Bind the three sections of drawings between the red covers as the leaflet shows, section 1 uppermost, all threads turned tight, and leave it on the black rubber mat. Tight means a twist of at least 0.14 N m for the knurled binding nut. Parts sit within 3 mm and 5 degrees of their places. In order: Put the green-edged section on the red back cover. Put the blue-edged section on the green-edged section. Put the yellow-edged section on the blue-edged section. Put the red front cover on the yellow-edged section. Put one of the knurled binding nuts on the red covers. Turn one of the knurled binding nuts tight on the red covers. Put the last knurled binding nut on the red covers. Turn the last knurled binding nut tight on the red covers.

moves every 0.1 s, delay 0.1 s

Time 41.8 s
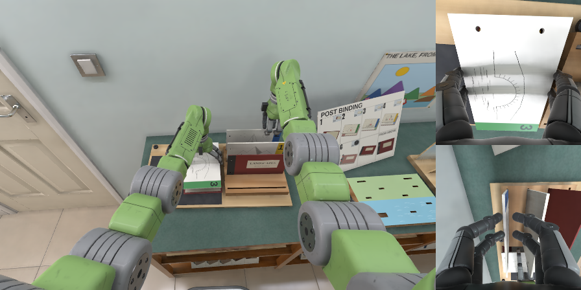C551 R552655391500600500503500400017t518483646i518515645m482515645r482485645e550593313 L482685374500600500600500505126t518579643i518420643m482420643r482580643e465608299

R500516498t500501500i500497500m500497500r500502500 L499503498
R499508498t500495502i500508503m500508503r500492503 L500505498
Rt500491504i500512505m500512505r500490504 L500507498
Rt500496501i500507502m500507502 L500506498
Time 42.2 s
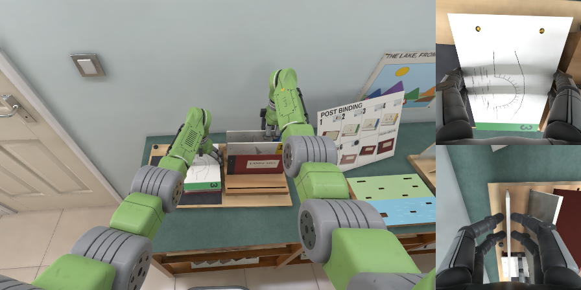C551 R552661391500600500503500400014t518484646i518514645m482514645r482486645e550595313 L482687374500600499600500505126t518579643i518420643m482420643r482580643e465608300

Rt500499501r500498501 L497504498500499499500
Ri500499500 L488501497500493499500
Rt500501500m500499500 L479499495500486500500
Rr500501500 L473499493500478500500
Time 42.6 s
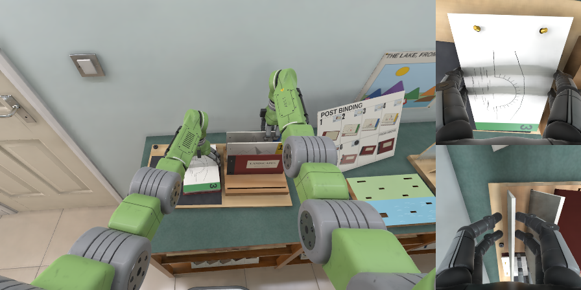C551 R552661391500600500503500400020t518482647i518518647m482518647r482482647e550595313 L479689373501600499599499513126t518579643i518420643m482420643r482580643e463609299

L471499492500472500500
L477499492500470500500
L483499492500469501500
L488499491500469501500
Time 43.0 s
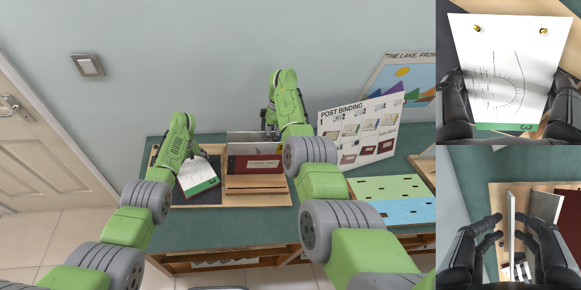C551 R552661391500600500503500400019t518483647i518517647m482517647r482482647e550595313 L469689370501600500585499553126t518579643i518420643m482420643r482580643e458614295

L490499490500469500500
L492499489500469500500
L493498489500469500500
L493499489500469500500
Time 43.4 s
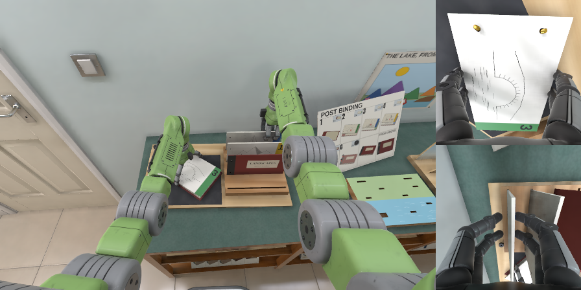C551 R552661391500600500503500400019t518483647i518517647m482517647r482482647e550595313 L464689367501600500551499586126t518579643i518420643m482420643r482580643e455619290

L494499489500468500500
L495499489499468500500
L497499489499469500500
L500499489500469500500
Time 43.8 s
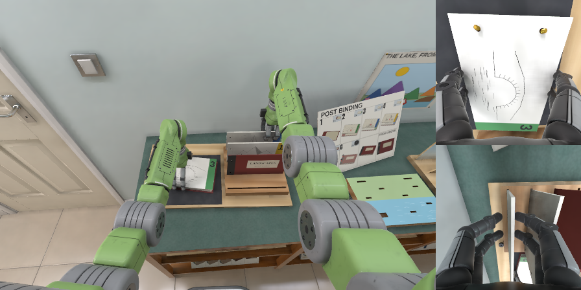C551 R552661391500600500503500400019t518483647i518517647m482517647r482482647e550595313 L462689362501600500504500600126t518579643i518420643m482420643r482580643e454623285

L501499489500469500500
L503499489500469500500
L504499489500469500500
L506499489500469500500
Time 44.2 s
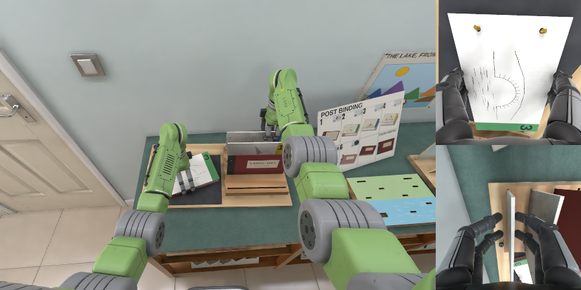C551 R552661391500600500503500400019t518483647i518517647m482517647r482482647e550595313 L463689358500600501458499591126t518579643i518420643m482420643r482580643e454626281

L507499491500469500500
L509500491500469500500
L511499491500469499500
L512499492500468499500
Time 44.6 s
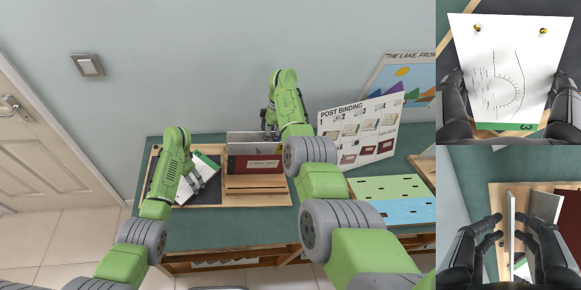C551 R552661391500600500503500400019t518483647i518517647m482517647r482482647e550595313 L466689354500600501421499561126t518579643i518420643m482420643r482580643e455629277

L513499493500469500500i500538509m500535509
L513499493500470500500
L513499494500472500500
L511500496500478500500
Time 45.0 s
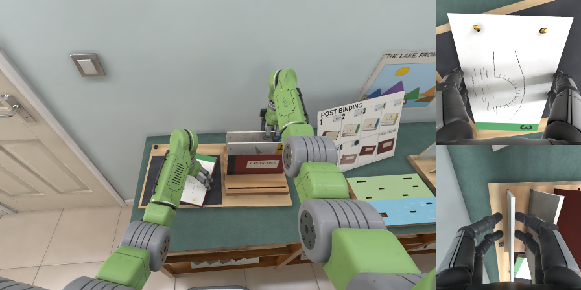C551 R552661391500600500503500400019t518483647i518517647m482517647r482482647e550595313 L472689351499600501402499518126t518579643i518420643m482420643r482580643e457631275

L507500497500484499500
L504501498500492499500
L501501499
hold
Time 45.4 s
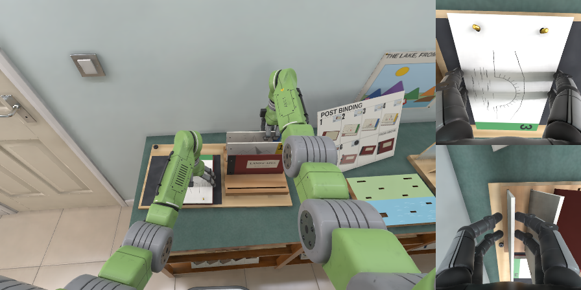C551 R552661391500600500503500400019t518483647i518517647m482517647r482482647e550595313 L475690351500600500400500498126t518579643i518420643m482420643r482580643e458631275

hold
Rt500503500i500496500m500497500r500504500 Lt500482506i500529509m500526508r500470509
Rt500505500i500494500m500495500r500506500 L500500499t500494502i500509504m500509503r500490504
Rt500505500i500494500m500495500r500506500 Lt500501500i500499500m500499500r500501500
Rt500505500i500494500m500495500r500506500 Lt500501499i500499499m500499499r500501499
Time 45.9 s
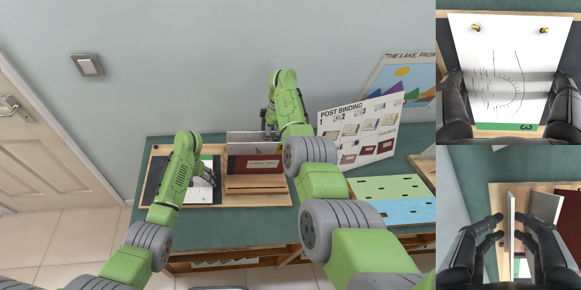C551 R552661391500600500503500400013t518486647i518514647m482515647r482485647e550595313 L475690351500600500400500499126t518580643i518419643m482419642r482580643e458631275

Rt500505500i500494500m500495500r500506500 Lt500502499i500499499m500499499r500501499
Rt500505500i500494500m500495500r500506500 Lt500502498i500499498m500498498r500502498
Rt500505500i500498499m500494500r500502499 Lt500506496i500495496m500494496r500506496
R500500498t500506497i500489495m500491496r500510495 Lt500511492i500490493m500489493r500512492
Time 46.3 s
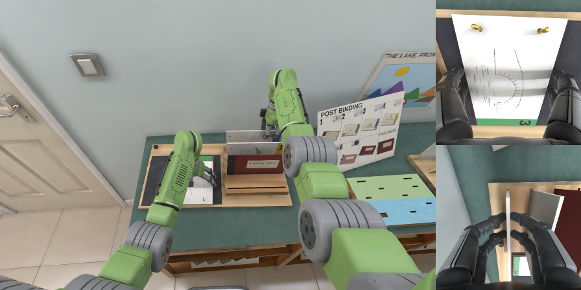C551 R552661391500600500503500400003t518491647i518509648m482510647r482491648e550595313 L475690351500600500400500499126t518582641i518418641m482417641r482582641e458631275

Rt500518490i500471483m500474485r500528484 L499499499500499500500m500492494r500509494
Rt500528481i500458469m500461470r500541470 Li500494496m500495496
Rt500531478i500455464m500457466r500544465 Li500497498
Rm500458466 Lr500501499
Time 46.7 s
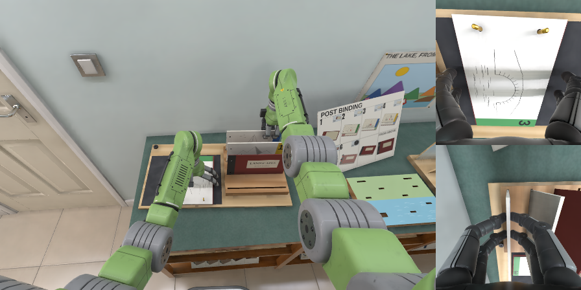C551 R552661391500600500503500400000t518493646i518508647m482507646r482493646e550595313 L475690351500600500400500498126t518593634i518408635m482408635r482592635e458631275

R500496497 L500497498
R500487497 L500487498501501501500
R498476498 L500476498502501503500
R487469498 L500475497506503508500
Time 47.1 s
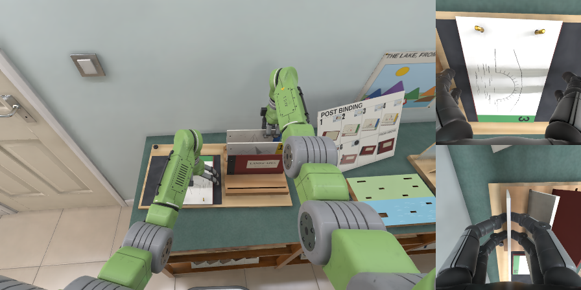C551 R552656391500600500503500400000t518494645i518508647m482507646r482493646e550594313 L475685350498600502400498499126t518593633i518407634m482408634r482592634e459631274

R475469497 L499481496510506514500
R462478497 L499486495512508518500
R453488497 L498489495512508519500
R449493496 L498490495512507518500
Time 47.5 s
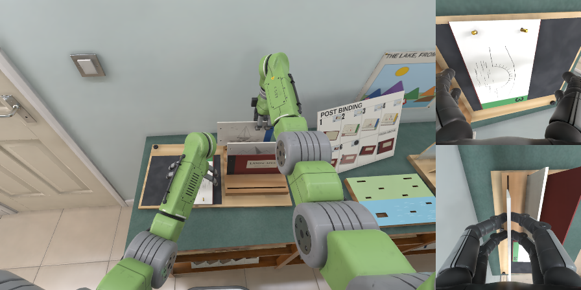C551 R539648391500600501503501400000t518494645i518508647m482507646r482493646e545591313 L474679350478596518403477506126t518593633i518407634m482408634r482592635e461632269

R448493497 L499490496513507518500
R449493497 L499490495513508518500
R449493497 L499490495513508518500
R449493496 L499489496513508518500
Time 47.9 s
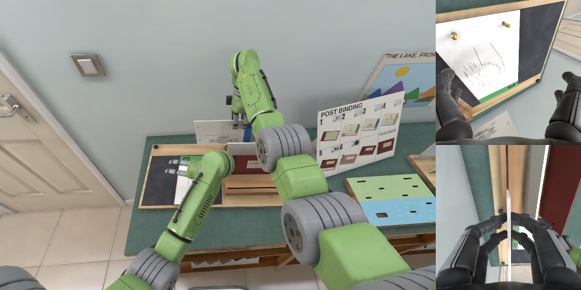C551 R517645390501600500503500400000t518494645i518508647m482507646r482493646e534588314 L473674349457582538414450510126t518593633i518407634m482408634r482592635e463635259

R449492496 L499489496513507518500
R450492494501498500500 L500488497513507518500
R453492490501495498500 L500487499513508519500
R466492485502490496500 L500487499513508519500
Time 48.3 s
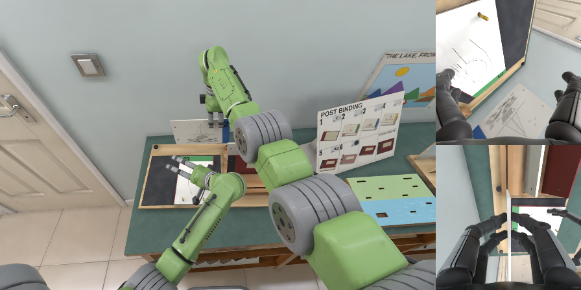C551 R495643389502600500505500400000t518494645i518508647m482507646r482493646e521580315 L472668349443558558432427506126t518593633i518407634m482408634r482592635e462638252

R479491480503486494500 L500486500513507518500
R490493476503485493500e490515480 L501485501513507518500e498504496
R494492477502484493500 L501485501513508518500
R496493477502484493500 L502485502513508518500
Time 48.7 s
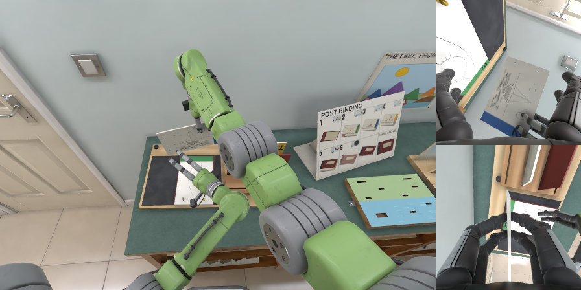C551 R486640380512599506529503404000t518494645i518508647m482507646r482493646e513584307 L472661350439525575458409496126t518593633i518407634m482408634r482592635e459641246

R495494477502484493500 L501485503512507517500
R495494478502485492500 L501487503509506513500
R495494480501486493500 L500492501507504509500
R497495484501489494500 L500496500504502505500
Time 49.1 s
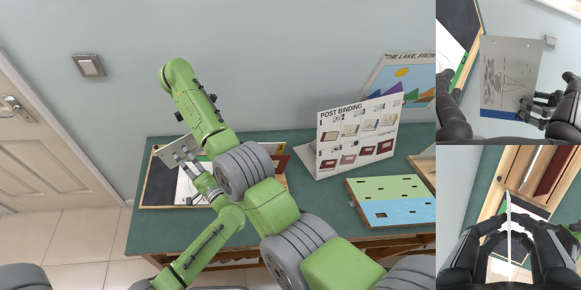C551 R483638372519597513548502412000t518494645i518508647m482507646r482493646e511587299 L473655352442503582475404486126t518593633i518407634m482408634r482592635e458643244

R499496488501492496500
R500498494 L501499499
hold
hold
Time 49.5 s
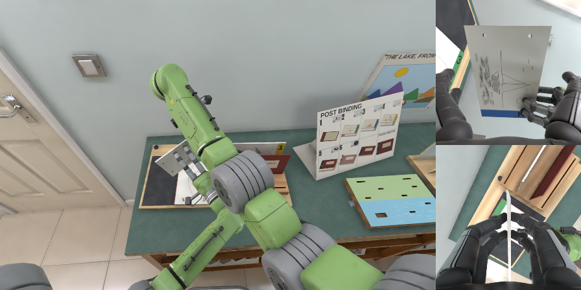C551 R482637369523596516556501417000t518494645i518508647m482507646r482493646e511589294 L473654352443500582478404484126t518593633i518407634m482408634r482592635e457643244

hold
R501499498
hold
hold
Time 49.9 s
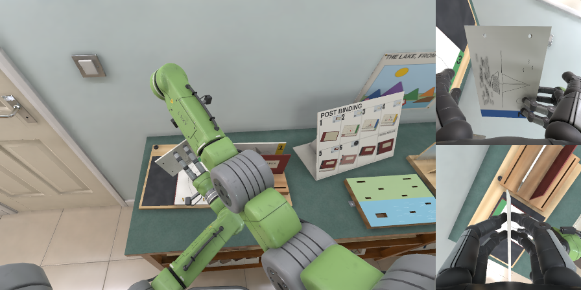C551 R483637368523596516556501417000t518494645i518508647m482507646r482493646e511589294 L473654352443500582478404484126t518593633i518407634m482408634r482592635e457643244

hold
hold
L496501509502500500500t500496504i500505504m500505504r500495504
L491501518503500500500
Rt500529480m500457465r500542467 L489500519t500495504i500504503
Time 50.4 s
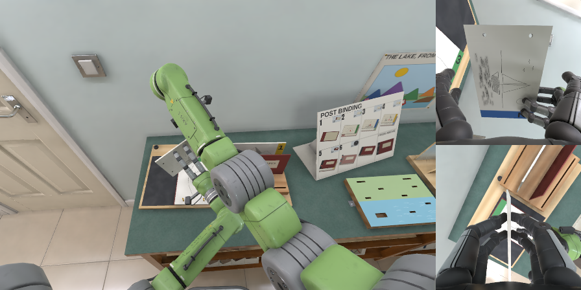C551 R483637368523596516556501417000t518494645i518508647m482507646r482493646e511589295 L472655354443499582478404483126t518592634i518408635m482409635r482591635e458643245

L490500516501501500500t500498501i500503502m500501501r500499501
L495499509t500491504i500513506m500512505r500488505
L499499502t500497502i500503502m500502502r500498502
Lt500495503i500509504m500508504r500492504
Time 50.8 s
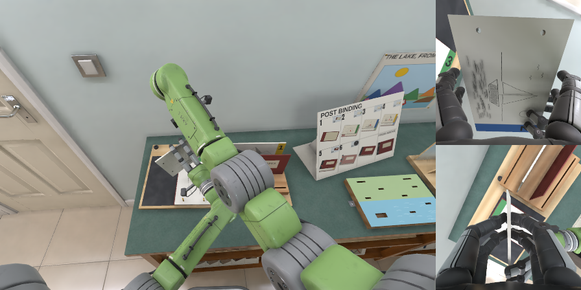C551 R483637368523596516556501417000t518494645i518508647m482507646r482493646e511589294 L468655361444497583478404481126t518586639i518415640m482415639r482585639e459643247

Lt500488505i500521507m500520507r500479508
Lt500486505i500524508m500524508r500475508
Lt500481506i500532508m500532508r500466509
hold
hold
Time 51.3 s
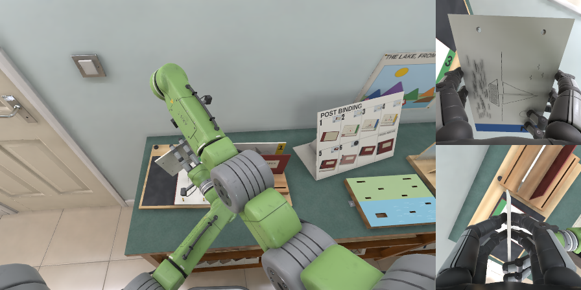C551 R483637368523596516556501417000t518494645i518508647m482507646r482493646e511589294 L468655361444497583478404481126t518580642i518421642m482421642r482581641e459643248

Rt500516492i500474486m500475486r500525487
R501499499t500499500i500499500m500499500r500501500 L501498499
R502499499i500501500m500501500r500499500 L502498500
R503499500t500499499m500501499r500499499
Rt500499499i500501499m500501499r500499499 L502498500
R503498500t500498500i500502500m500502500r500498500 L502498500
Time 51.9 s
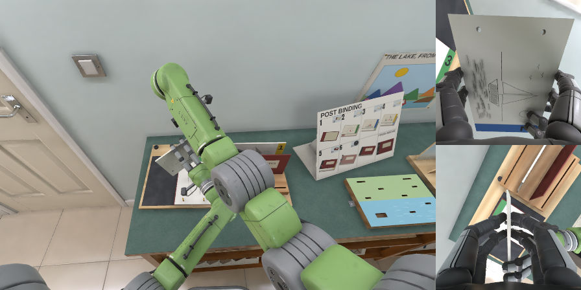C551 R483637369522596516556501417003t518491646i518510647m482510647r482491647e511589295 L469655361444497583478404481126t518580642i518421642m482421642r482580642e459643248

R510493505t500491500i500509499m500509500r500491500
R519488510t500489501i500512500m500511500r500488500
R528481517i500509500r500491500
R535477521i500504500e513489516
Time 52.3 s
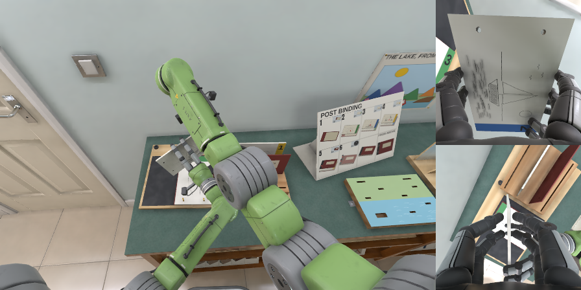C551 R487634371522596516556501417018t518483646i518517646m482516646r482483646e513587296 L469655361444497583478404481126t518580642i518421642m482421642r482580642e459643248

R540478522500502500500e516491518 L501500499498498498500
R542484519499504502500e519491515 L501501498495497495500e503499502
R541496508499509504500 L502502497492495491500
R538510497498514506500 L502503495490494489500
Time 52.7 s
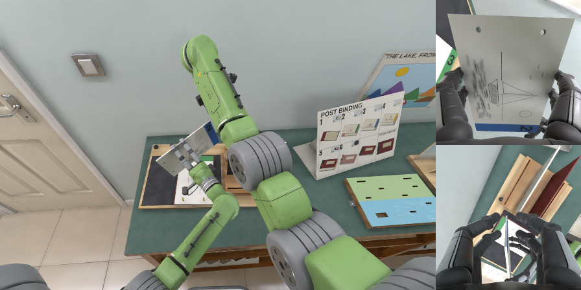C551 R506625381521597514552501415026t518479647i518521646m482521646r482479647e523582303 L469655361441504581473405486126t518580642i518421642m482421642r482580642e460642249

R537516493498516507500 L502502495489494488500
R537518492497516508500 L501503496488493488500
R536518492497516508500 L501503497488493488500
R536518493497517507500 L502504496488493488500
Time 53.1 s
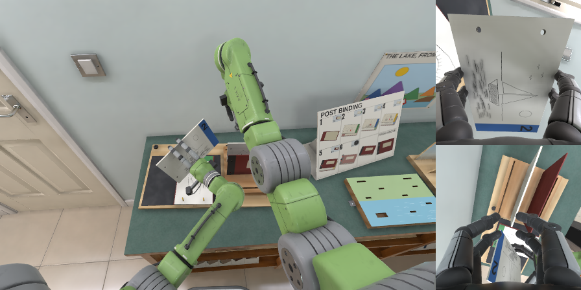C551 R522632379512599506530502405026t518479647i518521646m482521646r482479647e534590302 L469657359436529572457410498126t518580642i518421642m482421642r482580642e463639253

R539520493497516507500 L501504496488493488500
R542521492498514507500 L500504497488493488500
R543520492498511505500 L500504496489493488500
R542519494499507503500 L501504496489493487500
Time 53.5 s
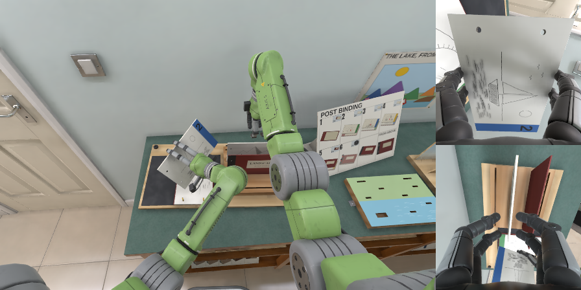C551 R537640376503600501510501400026t518479647i518521646m482521646r482479647e542596300 L470660358437549560443418508126t518580642i518421642m482421642r482580642e465637257

R533515496500503501500 L501503497489493487500
R523510496500501500500 L500504496488494487500
R511504497 L500505496489494487500
R503501498 L500507496490493487500
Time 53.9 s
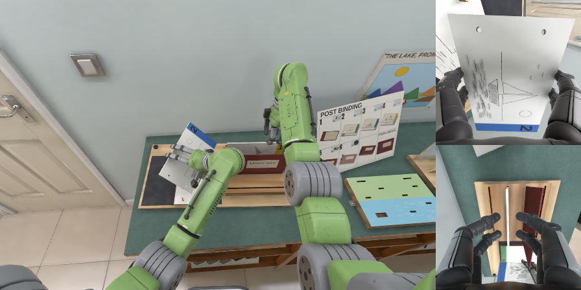C551 R551647375500600500503500400026t518479647i518521646m482521646r482479647e549600299 L470663356443570543428432514126t518580642i518421642m482421642r482580642e466633263

L501507497491493486500
R499499499 L501508496491493485500
L502509496492493485500
L502510496492494485500
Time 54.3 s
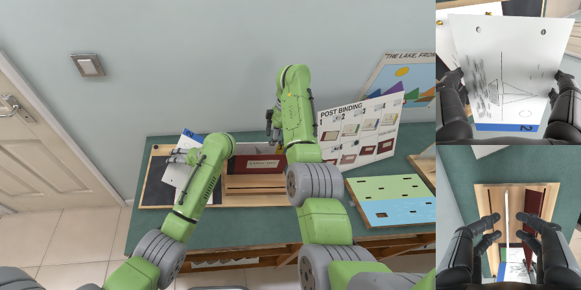C551 R553648375500600500503500400026t518479647i518521646m482521646r482479647e550600298 L471667354456586527414451515126t518580642i518421642m482421642r482580642e466630269

Re500494501 L502511496493494485500
L502511496494493485500
L502511496494493485500
L503512496493493485500
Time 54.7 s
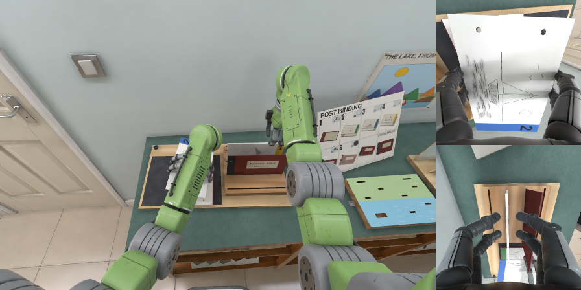C551 R553648375500600500503500400026t518479647i518521646m482521646r482479647e550600298 L473674352475596513404473510126t518580642i518421642m482421642r482580642e463630273

L503513496493494485500
L502514496495494486500
L501517497497496491500
L500518498498498496500
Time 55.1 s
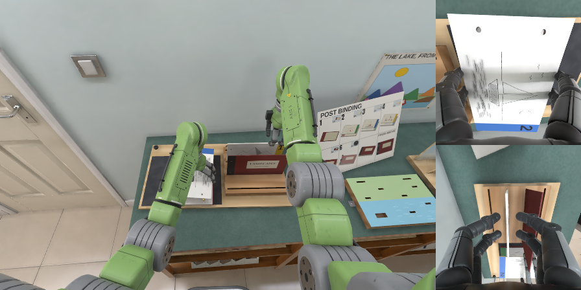C551 R553648375500600500503500400026t518479647i518521646m482521646r482479647e550600298 L475680351496600502400496501126t518580642i518421642m482421642r482580642e459630275

L500511499
L500503499501500499500
hold
hold
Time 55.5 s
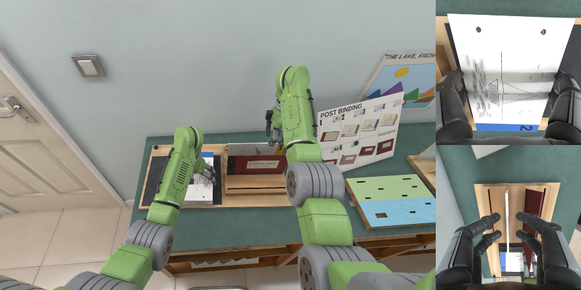C551 R553648375500600500503500400026t518479647i518521646m482521646r482479647e550600298 L476685351500600500400500500126t518580642i518421642m482421642r482580642e459632275

hold
hold
L499499499
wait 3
R499508500500501500500t500501500i500499500m500499500r500501500 L499500498
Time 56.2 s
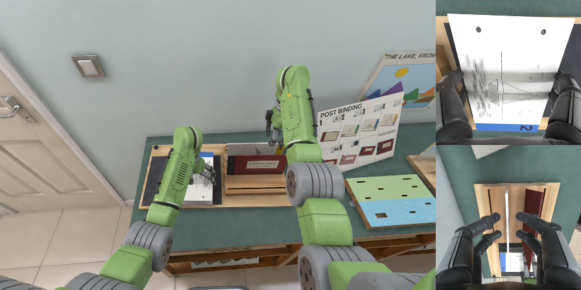C551 R553648375500600500503500400026t518479647i518521646m482521646r482479647e550600298 L475685351500600501400500500126t518580642i518421642m482421642r482580642e458632275

R499517502t500508498i500489497m500489497r500511497 L499501498
R499521501t500502500i500498500m500499500r500502500 L499502499
R499522500t500505498i500493498m500494498r500507498 L499502499
R499521499t500513495i500482493m500482493r500518493 L500502499
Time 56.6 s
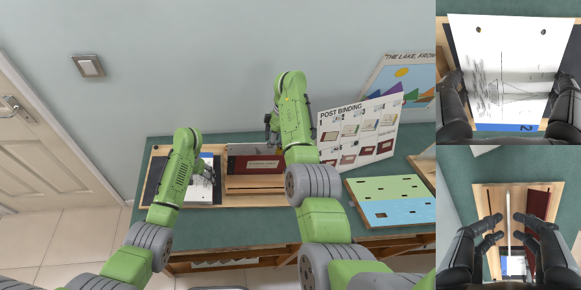C551 R552655376500600500502500400015t518484646i518515645m482516645r482485645e550603299 L475686351500600501400500500126t518580642i518421642m482421642r482580642e458632275

R500516498t500499501i500502501m500501501r500498501 L500503499
R500508498 L500504499
Rt500491503i500511504m500511504r500490503 L500506499
Rt500497501i500505502m500505502r500496502 L500507499
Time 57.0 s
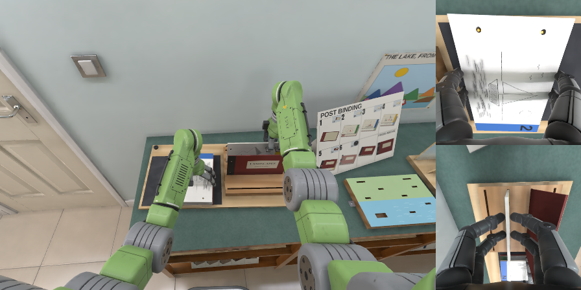C551 R552662375500600500502500400012t518485646i518513645m482513645r482486645e550606298 L475688351500600500400500500126t518580642i518421642m482421642r482580642e458632275

Ri500501500m500501500r500499500 L499507499501500500500
Rm500499500 L499503499
L499500499
hold
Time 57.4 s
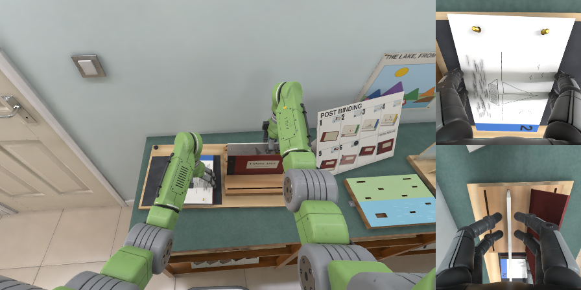C551 R552662375500600500502500400020t518482647i518517647m482518646r482482646e550607298 L475691350500600501400500500126t518580642i518421642m482421642r482580642e458633274

hold
Rt500503500i500498500m500498500r500502500 Lt500487505i500525507m500525507r500474508
Rt500505500i500496500m500495500r500504500 Lt500495502i500509504m500509504r500490504
Rt500505500i500496500r500504500 L500500499t500501500i500499500m500499500r500501500
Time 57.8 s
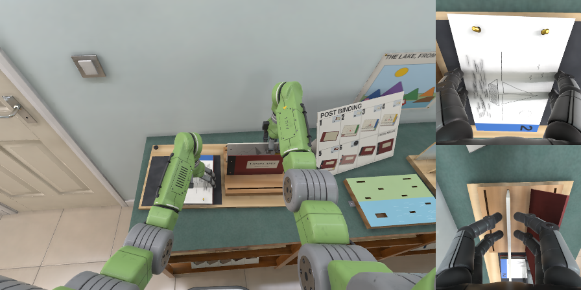C551 R552662376500600500502500400017t518484647i518516646m482516647r482483646e550607298 L475691351500600501400500500126t518581642i518421642m482421642r482581642e458633274

Rt500505500i500496500m500495500r500504500 Lt500501499i500499499m500499499r500501499
Rt500505500i500496500m500495500r500504500 Lt500501499i500499499m500499499r500501499
Rt500505500i500496500m500495500r500504500 Lt500502498i500498498m500498498r500502498
Rt500505500i500495500m500495500r500504500 Lt500506496i500494496m500494496r500506496
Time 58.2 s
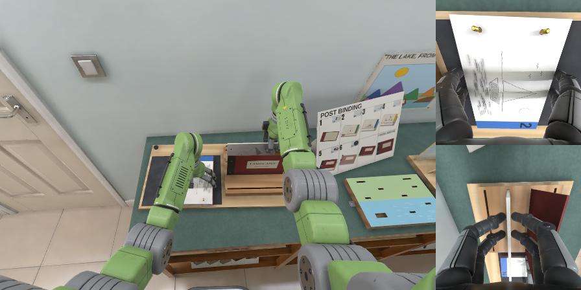C551 R552662376500600500502500400007t518490647i518512646m482511647r482488646e550607298 L475691351500600501400500500126t518582640i518419641m482419641r482582640e458633274

R500500499t500501500i500495500m500499500r500504500 Lt500510493i500489494m500490494r500510494
Ri500499500r500504500 Lt500508495i500491495r500508496
Rt500506497i500494497m500492497r500506498 Lm500494497
Rt500520490i500476487m500474486r500523487 Lr500502499
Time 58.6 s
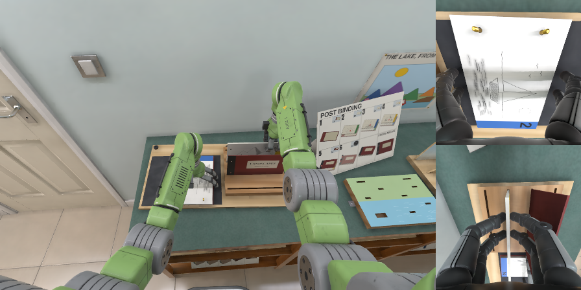C551 R552662376500600500502500400003t518491647i518509647m482510647r482491647e550607298 L475691351500600501400500500126t518592634i518410636m482410636r482591635e458633274

Rt500530482i500461473m500460472r500537474 Li500499499
R500498499t500533477i500457466m500455464r500542467 L500498499i500499499
R499488498m500456465r500541468 L499487499500500501500
R498477499r500540468 L499476498501501502500
